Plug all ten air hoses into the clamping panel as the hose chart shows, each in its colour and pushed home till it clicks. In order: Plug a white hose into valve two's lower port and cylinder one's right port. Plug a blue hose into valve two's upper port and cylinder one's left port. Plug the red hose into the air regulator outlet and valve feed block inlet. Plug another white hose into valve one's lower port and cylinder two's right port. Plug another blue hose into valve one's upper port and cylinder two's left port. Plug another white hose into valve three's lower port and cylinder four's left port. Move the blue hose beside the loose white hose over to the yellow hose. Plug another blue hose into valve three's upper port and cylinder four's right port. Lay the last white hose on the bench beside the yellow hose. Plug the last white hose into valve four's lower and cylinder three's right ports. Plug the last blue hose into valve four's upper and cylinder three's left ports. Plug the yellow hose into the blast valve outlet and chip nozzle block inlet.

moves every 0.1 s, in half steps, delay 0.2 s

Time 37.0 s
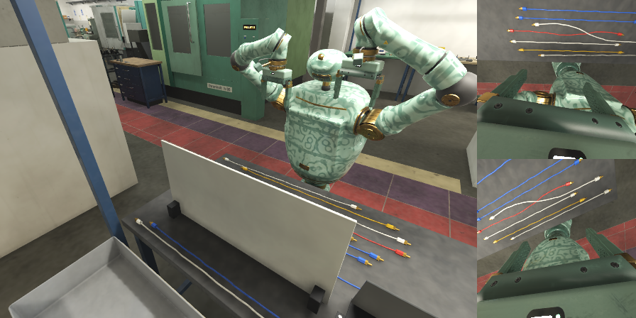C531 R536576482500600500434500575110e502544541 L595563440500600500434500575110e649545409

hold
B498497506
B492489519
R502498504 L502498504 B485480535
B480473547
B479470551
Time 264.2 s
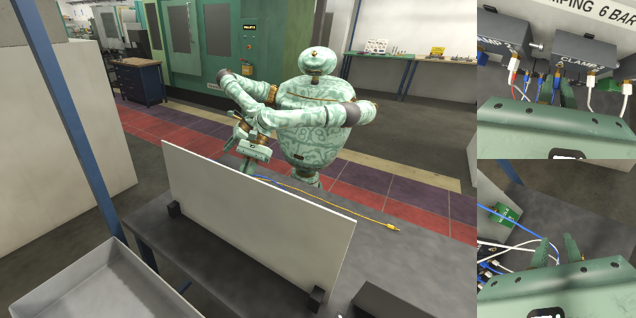C531 R483629480436577498498500600030e484564540 L501619408461577449420500560015e595576445

L494498490
L494498488
L494498490
hold
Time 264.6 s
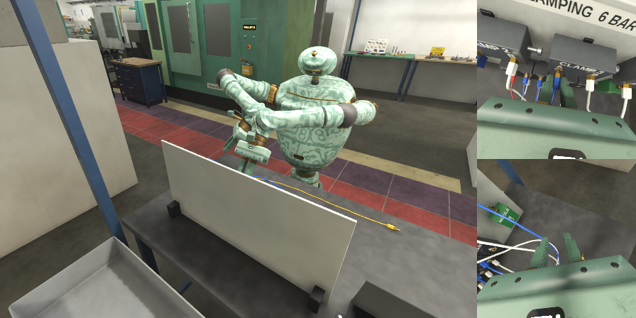C531 R483629480436577498497500600030e484564540 L500619407462578450420500560015e593577447

hold
hold
L494498488
L488496482
L486496478
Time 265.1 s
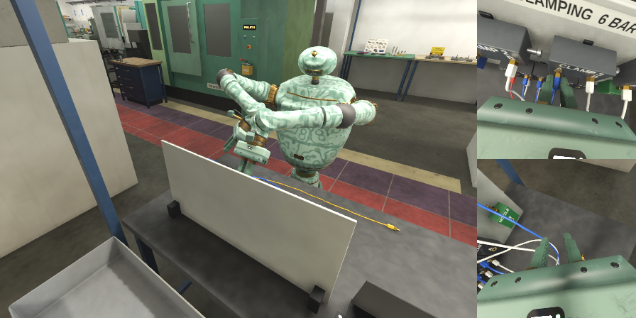C531 R483629480436577498497500600030e484564540 L499619407462577450420500560015e592578448

L484498474
hold
hold
L498498492
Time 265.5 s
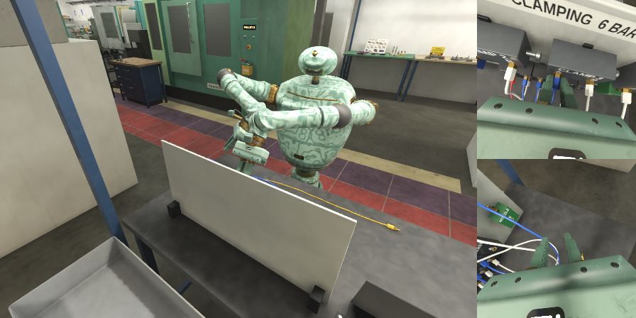C531 R484629480436577498497500600030e484564540 L498619405463579451420500560015e589579450

L504498500
L504498504
L504496504
hold
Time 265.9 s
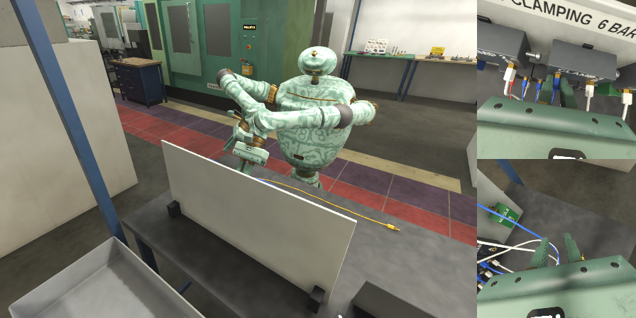C531 R483629480436577498498500600030e484564540 L498620405461577449420500560015e591578447

hold
L504496502500500500516
hold
hold
hold
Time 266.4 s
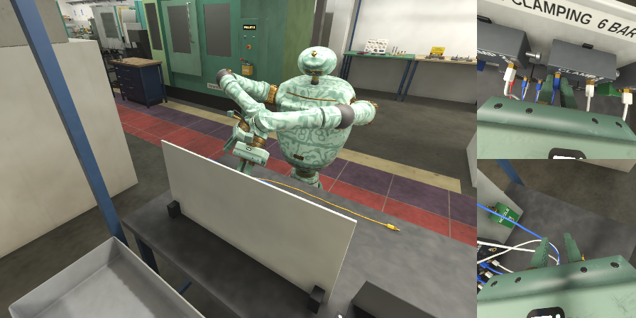C531 R483629480436577498498500600030e484564540 L499619405461577449420500561031e592578447

hold
hold
hold
R504502504 L510482514
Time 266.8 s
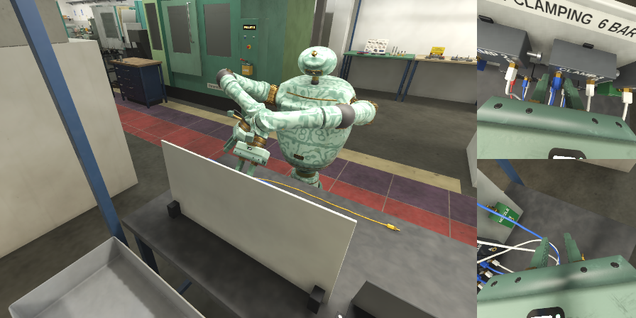C531 R483629480436577498497500600030e484564540 L499619405461577449420500560031e592578447

R506506508500502500500 L522466530500498500500e526476486
R510508510 L542466552500494500500e544462478
R512510510500502500500 L565474565500490500500
R514510512500504500500 L585482561500484500500
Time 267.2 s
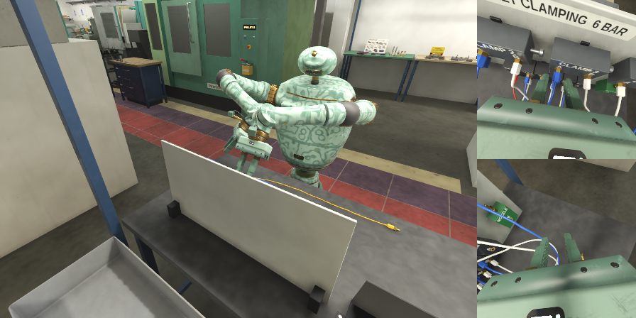C531 R484630481436577499498500600030e484565540 L504614411462577448419500559031e598572444

R514514514 L596488551502478500500
R514516514500504500500 L604490535502474498500
R516518516500504500500 L608492523502472498500
R518518518500504500500 L612496513502468498500
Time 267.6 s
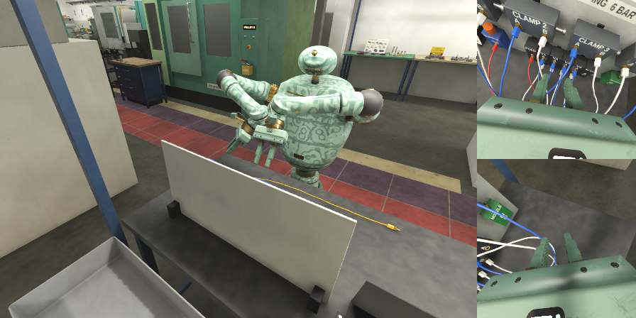C531 R487634484436577501501500600030e484566539 L524610422470576443411500547031e612562440

R520520518500506500500 L614500507502466498500
R520522518500506500500 L612508503502466498500
R520524520500504500500 L610516497502468498500
R520524520500506500500 L610524493500468498500
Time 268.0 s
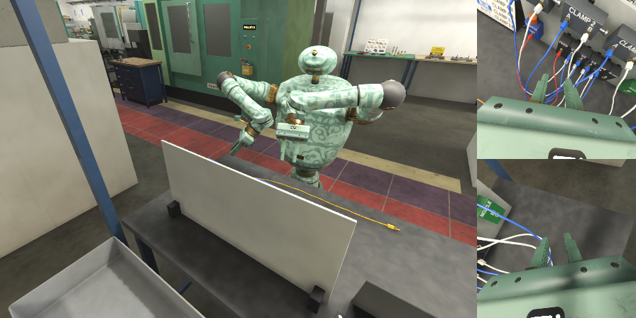C531 R491638487436577503505500600030e485568537 L548610423484576438403499525031e626556439

R518524520500506500500 L610528491500466498500e556506491
R518524518502506500500 L608532489502466498500e558514489
R516526516502506500500 L606534487502466498500
R516526516500506500500 L606538487500466498500
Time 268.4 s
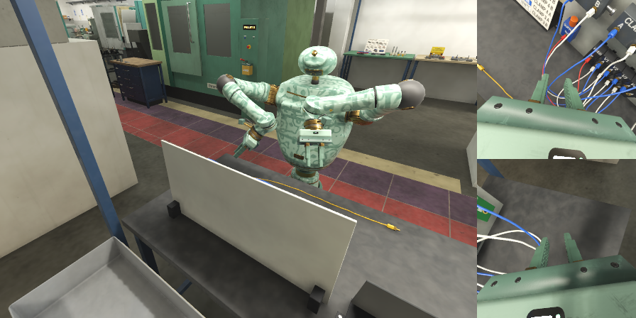C531 R495644491436577506509500600030e485571535 L571616421499577436400499501031e640557436

R514528516500506500500 L604540487500466498500
R512530514500508500500 L602540485500468498500
R510532512500508500500 L602542483500468500500
R506532510500508500500 L602544483500468500500
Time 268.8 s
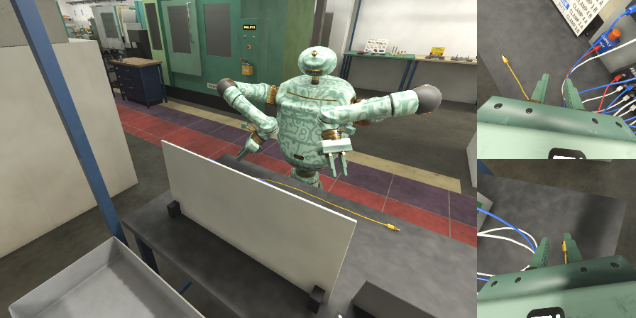C531 R498650495436576509514500599030e485575532 L593625417515577437403500477031e653561435

R504530508500506500500 L602546483502468498500
R500528506500506500500 L600546483502466498500
R498526504500506500500 L598548483500466498500
R498524502500506500500e498526496 L598552483500468498500
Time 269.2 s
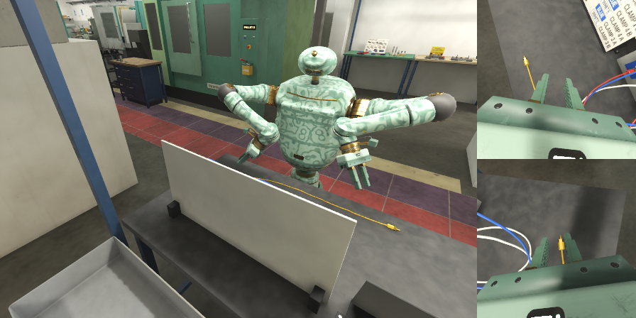C531 R499657496437576513519500598030e486580530 L615634412529577443411500454031e667568436

R500522502498506500500 L598554483500468500500
R500520502498504500500 L594560485498468500500e556552515
R498518502500504500500 L584566485500468498500e548560512
R498514500 L562572487500470498500e520554500
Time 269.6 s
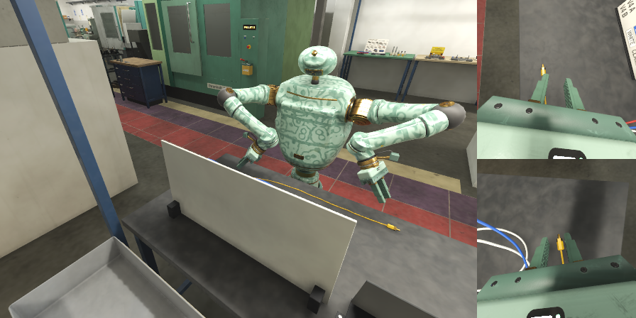C531 R499662497437576515523500597030e485585529 L636646408542577452425500434031e680578439

R498512500500502500500 L540572490498474498500e496534490
R500510502500502500500e500508498 L520560494498482498500e484524486
R498508502500502500500 L508544498500490500500e486520490
R500504502500502500500 L502522500e490508494
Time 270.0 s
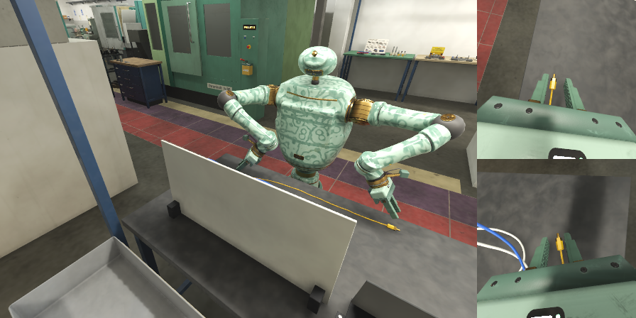C531 R498665497437576517525500597030e485587528 L645662406551576460438500421031e681587437

hold
R500498500
hold
hold
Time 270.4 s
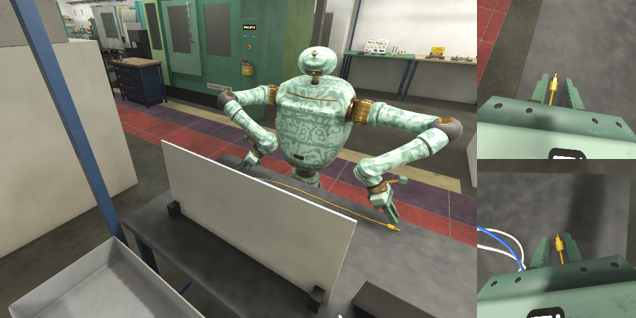C531 R498666497438576517526500596030e485588528 L645664406551577461440500420031e680587437

hold
R502520502 L502520500
R502540502 L502540498
R502542500 L502542498
R502532500 L500532500
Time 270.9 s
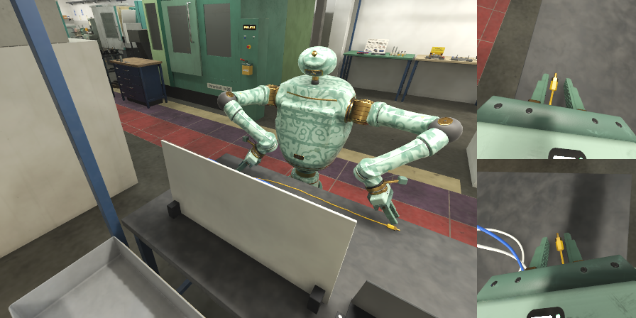C531 R499669497438576517526500596030e486591527 L645668405551577461440500420031e679589436

R500522502 L500522502
R500514502 L500512502
R500508500 L500506500
hold
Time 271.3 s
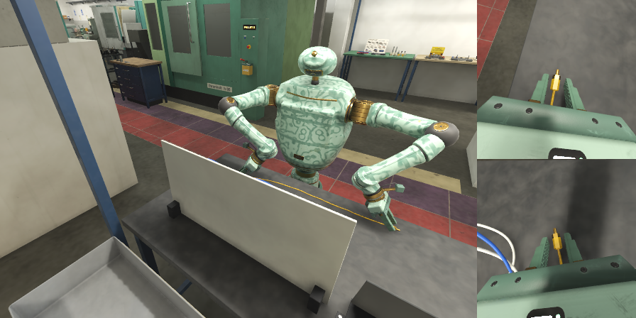C531 R499675497438576517526500597030e486595526 L645674405551577461440500420031e677591435

hold
R500502500500500498470 L500500500500500500469
hold
hold
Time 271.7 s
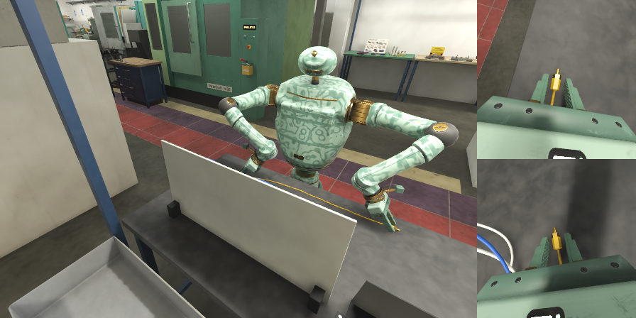C531 R499676497438576517526500597031e487595526 L645675405551577461440500420031e677591434

R500502502 L502500502
hold
hold
hold
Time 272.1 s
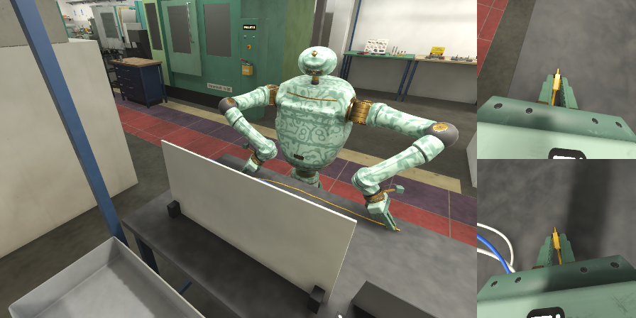C531 R499676497438577517526499597015e486595526 L645675405551577461440500420015e677592435

R502492502498498500500 L498478506
R502482502 L496454510
R502470502 L488428514500502500500
R504464502502498500500 L478412520500504500500
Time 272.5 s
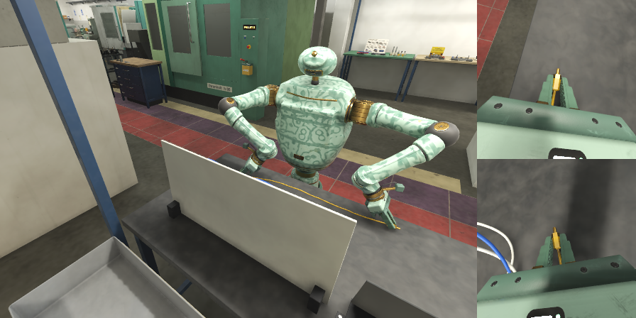C531 R499675497438577516525500597015e486595527 L645672406551577461439500420015e678591435

R504458500 L458410524500510498500
R504452500500498500500 L440416529500518498500
R502446500500498500500e494466512 L430420531500522498500
R500444502500496500500 L428424531500522500500
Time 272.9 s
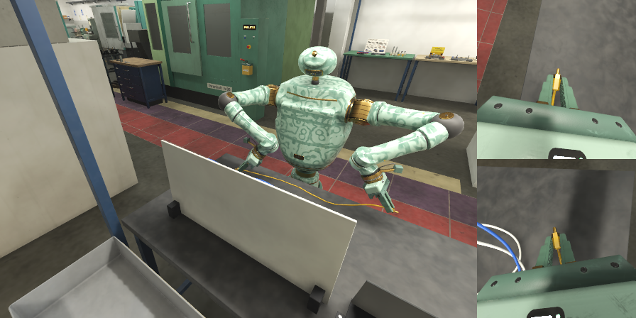C531 R500665497438577515524500597015e486587528 L637651411547577457433500426015e678581436

R498444502500494502500 L424428533500524500500
R496442504500494502500 L420432533500524500500
R494442504500496500500 L416440535500526500500
R490444502500496500500 L410448537500528500500
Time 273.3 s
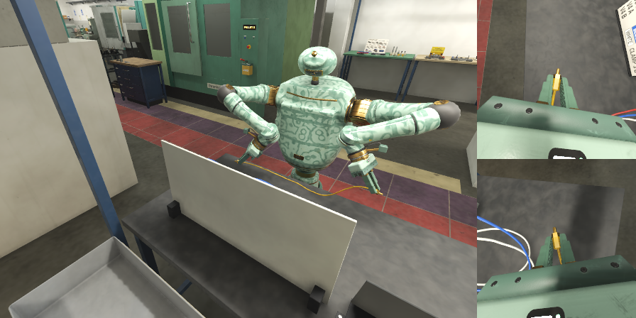C531 R499653497437576512520500598015e485578531 L620636419539576449421500439015e667570435

R490444504502494500500 L406454539500528500500
R490444504502492500500 L404460541502528500500
R488444504500494500500 L404466541502530500500
R486444504500494500500 L402470541500532502500
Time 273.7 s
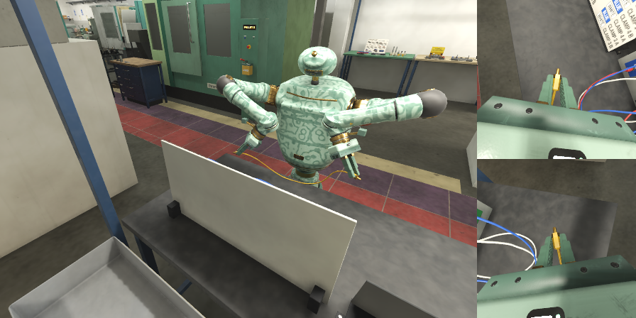C531 R497640497437577510515500599015e485568537 L601626427529576442410501456015e650561435

R484446502500494500500 L400474543500532502500e422484509
R480446502500492502500e494472536 L400478543500530500500e420490511
R474448502500492502500 L400480543500530500500e422492515
R470452504500492500500 L398482543500532502500
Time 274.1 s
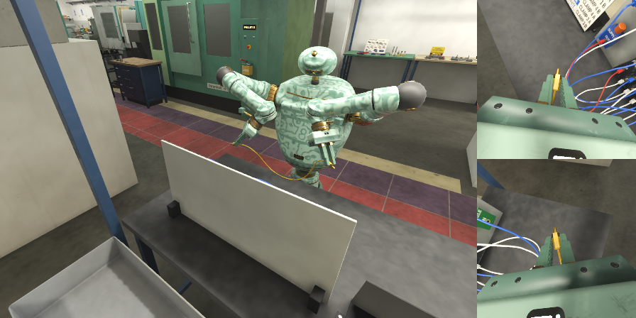C531 R494629498436577506510500600015e484561544 L580620437515576437402501478015e633557437

R466454502500492500500 L398484543500532502500
R462460502500492502500 L398486543500532502500
R458466502500492502500 L398486543502532502500
R458468502500492500500 L398486545502532502500
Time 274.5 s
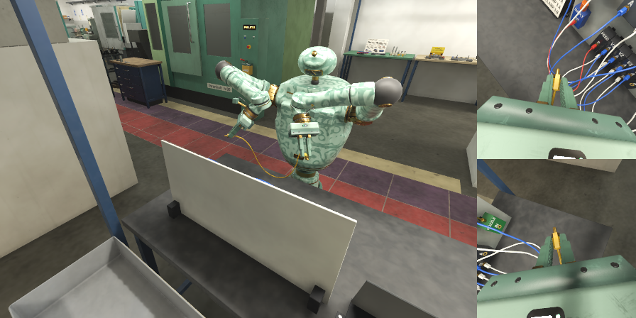C531 R486619498436577502504500600015e482556554 L558616446500576435400501501015e617555443

R462472502500492500500 L398486545500532502500e436506531
R468476502500494500500 L400486543500532500500e440512529
R472480500500496500500 L406486541500530502500
R476484500500496500500 L418488535500526502500
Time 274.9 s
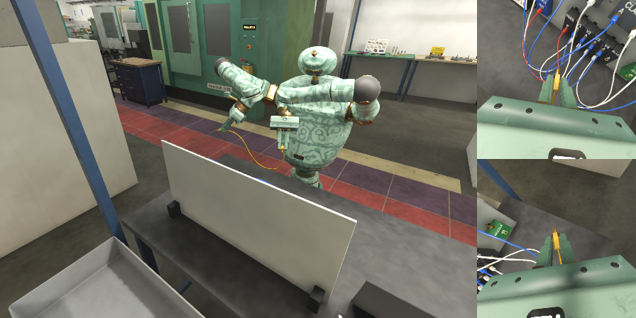C531 R478614499436577499498500600015e481555560 L540614454487577437402501521015e607555448

R484486502500496502500 L434490529500520502500
R488490502 L452494522500516502500
R494494500 L474498514
hold
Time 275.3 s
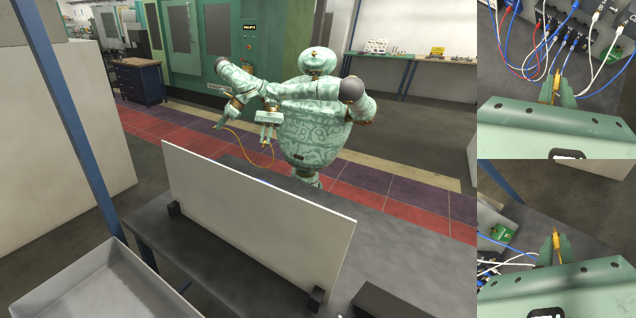C531 R473610499436576497495500600015e480555565 L523611462476577440407501538015e596557455

hold
hold
hold
L500498500
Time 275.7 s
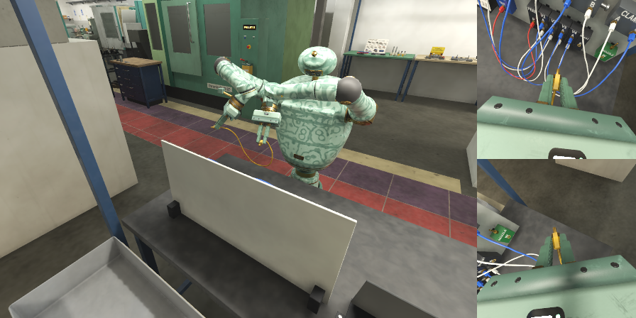C531 R473610499435576497496500600015e480555565 L522611462475577441408500539015e595557455

hold
hold
hold
B501499500
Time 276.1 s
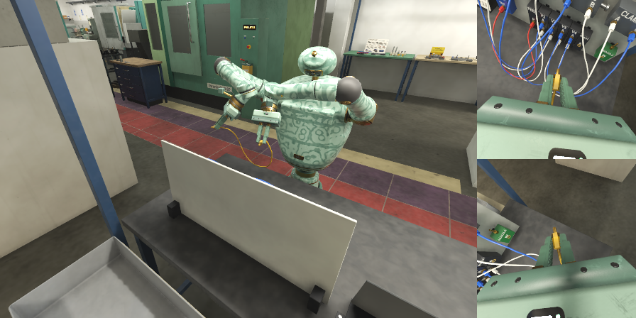C531 R473610499435576497496500600015e480555565 L521611462475577441408500539015e595557455

B505497500
B511494500
B516492500
B518491501
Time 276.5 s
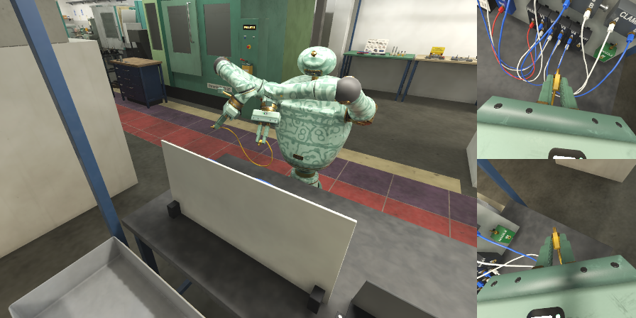C531 R471610498435576497496500600015e478555564 L519611461475576441408500539015e593557454

B518490501
B516491500
B511494500
hold
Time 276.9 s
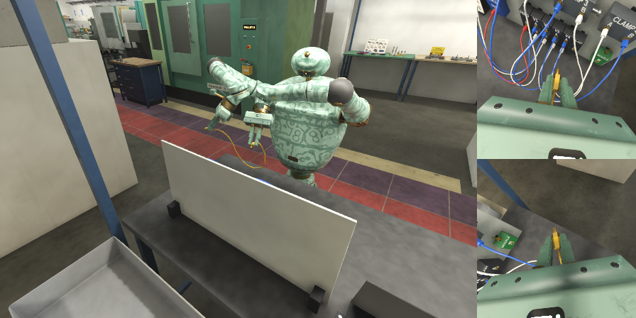C531 R463610494436576497495499600015e470555560 L511611457475577441408500539015e585557450

hold
R504496502498498500500
hold
hold
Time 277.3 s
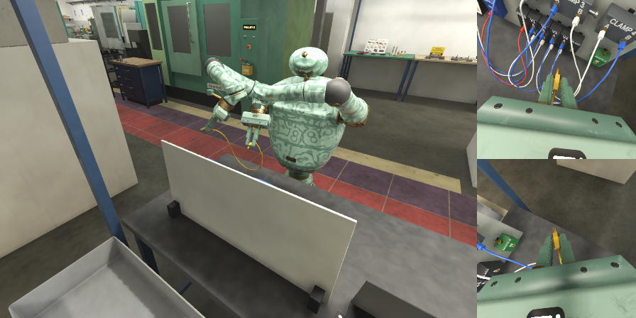C531 R462610493436576497495500600015e469555560 L511611457475577441408500539015e584557450

hold
R504498502
hold
hold
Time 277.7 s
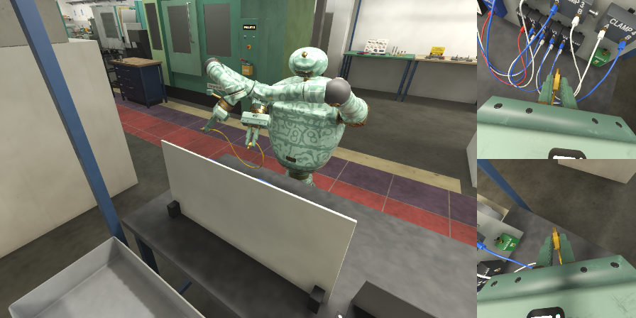C531 R462610493436577496494500600015e468555560 L510611457475577441408500539015e584557450

hold
hold
hold
hold
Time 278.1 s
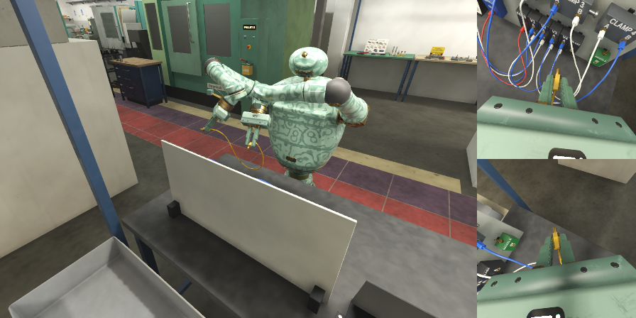C531 R462610494436577496494500600015e468555560 L510611457475577441408500539015e584557450

hold
R500502496500498500500 L494518492500504500500
R498506490500494500500 L484540484500508500500
R496510484500492500500 L474562474500512500500
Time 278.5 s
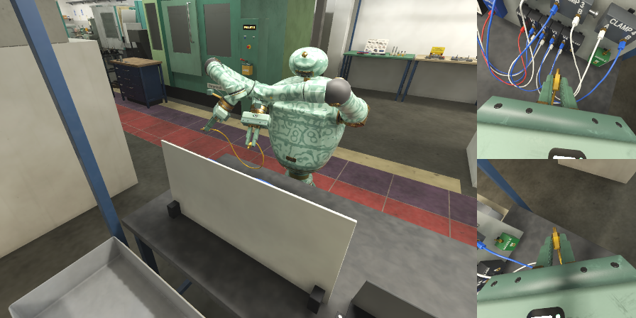C531 R462610493436577496494500600015e468555560 L510613456474577441408500540015e584558449

R494510482500490500500 L468576468500516500500
R494512478500488500500 L466586464500518500500
R494514476500486500500 L464588462500520502500
R494514476500486500500 L462588458500518502500e494576476
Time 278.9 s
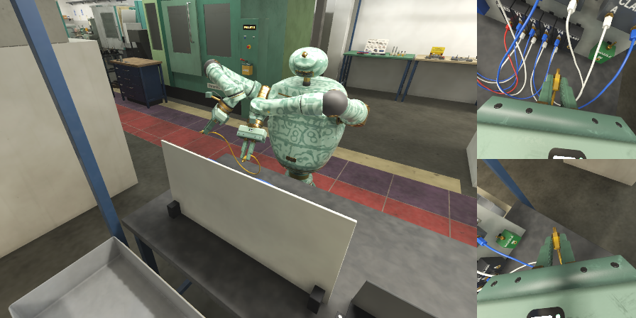C531 R460613489436577492487500599015e467557559 L503629450469577444413501549015e581569445

R494512476498486500500 L460586456500516500500e490578484
R494514478498488500500 L456580452500512500500
R494512482500488500500 L452572448500508502500
R496510484500490500500 L454556446498506502500
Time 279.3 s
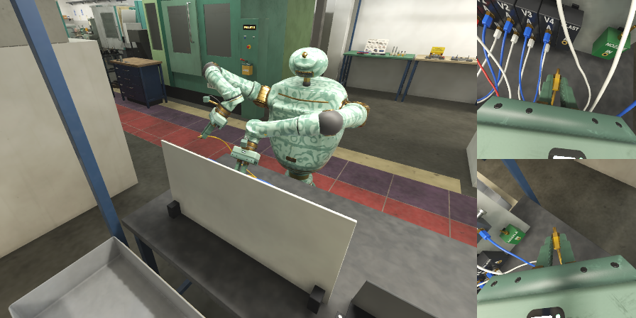C531 R458616484437577485477500597015e466560557 L493647440463577448419501559015e579585442

R496508486500492500500 L458538448
R498504490500494500500 L466518458
R498504492500494500500 L476504468
L486498482
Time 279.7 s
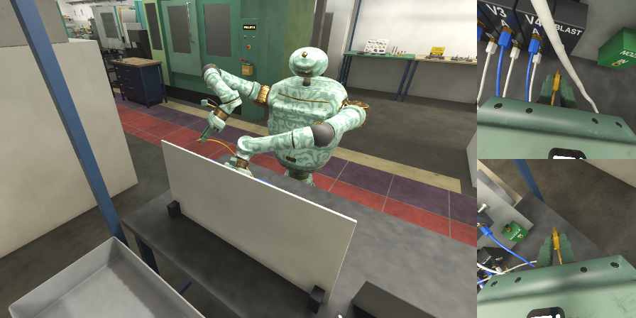C531 R457618481439577481471500596015e465562556 L484657429462577449420501560015e574595445

hold
hold
hold
hold
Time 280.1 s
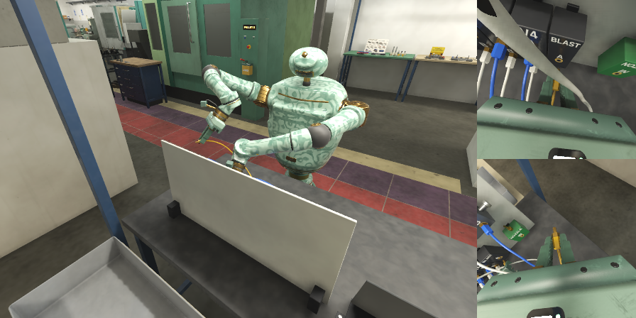C531 R457619480439577480469500595015e465562556 L482657427461576449420500561015e573596446

hold
L498496492
L494496484
L494498484
L494498488
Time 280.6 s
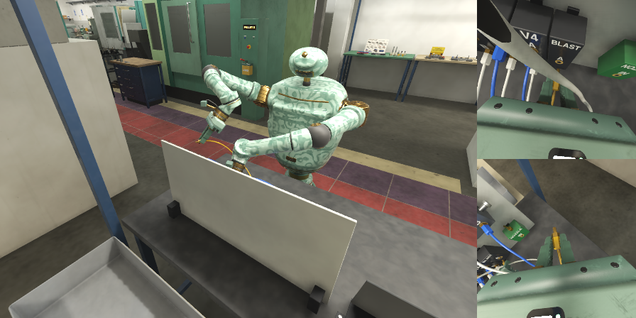C531 R457619480439577480469500595015e465562556 L481657425461576449420500560015e573597446

L494498492
L494498492
L492498488
L492498488
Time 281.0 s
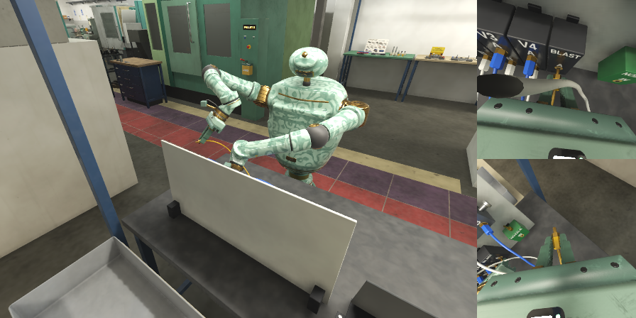C531 R457619480439577480469500595015e465562556 L480657423461576449420500561015e572597447

L494498490
hold
hold
hold
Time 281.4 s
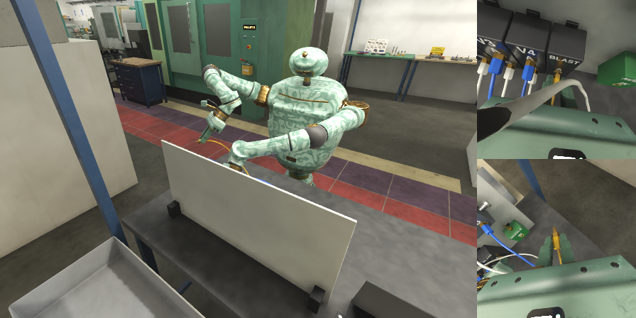C531 R457619480439577480469500595015e465562556 L479657422461577449420500560015e571598449

L494498488
L488498482
L486498478
L484498474
hold
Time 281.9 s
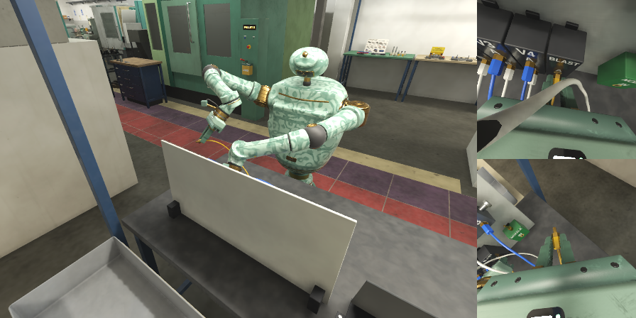C531 R458618481439577480469500595015e465562556 L478657421462578450420500560015e570599451

L488498482
L496498492
L502498500
L502498502
